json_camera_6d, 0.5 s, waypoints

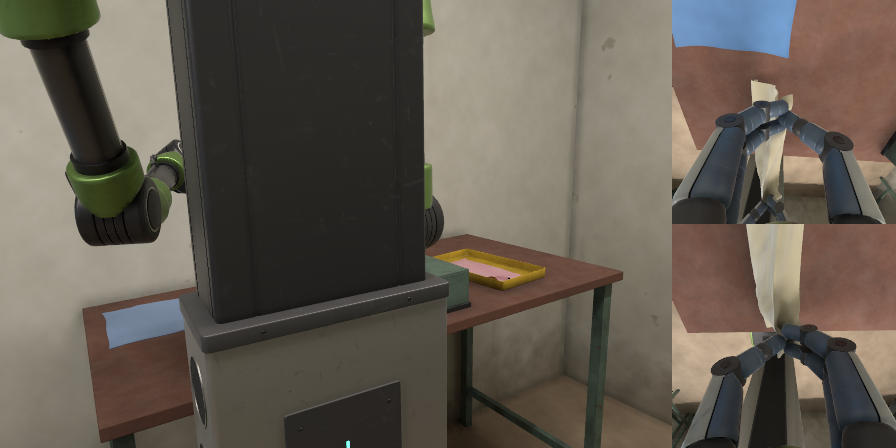R -198 108 966, 5 98 21, 83 -16 54, 0, tips 0 -7 143, 12 6 144, -12 6 145. L -279 76 1139, 4 98 20, 87 -13 47, 0, tips 0 3 142, 12 -4 145, -12 -4 145. Base. Camera 474, -4 -98 -20
{"right": {"position": [-0.198, 0.108, 0.966], "rotation": [-0.555, -0.143, 0.819, 0.830, -0.156, 0.535], "gripper": 0.000, "thumb": [0.000, -0.007, 0.143], "index": [0.012, 0.006, 0.144], "middle": [-0.012, 0.006, 0.145]}, "left": {"position": [-0.279, 0.076, 1.139], "rotation": [-0.483, -0.159, 0.861, 0.875, -0.131, 0.466], "gripper": 0.000, "thumb": [0.000, 0.003, 0.142], "index": [0.012, -0.004, 0.145], "middle": [-0.012, -0.004, 0.145]}, "base": [0.000, 0.000, 0.000]}

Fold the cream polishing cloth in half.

{"right": {"position": [-0.195, 0.051, 0.956], "rotation": [-0.579, -0.133, 0.805, 0.814, -0.164, 0.558], "gripper": 0.000, "thumb": [0.000, 0.003, 0.138], "index": [0.012, 0.000, 0.142], "middle": [-0.012, -0.001, 0.142]}, "left": {"position": [-0.284, 0.020, 1.126], "rotation": [-0.505, -0.152, 0.850, 0.862, -0.132, 0.489], "gripper": 0.000, "thumb": [0.000, -0.005, 0.138], "index": [0.012, 0.003, 0.142], "middle": [-0.012, 0.003, 0.141]}, "base": [0.000, 0.000, 0.000]}
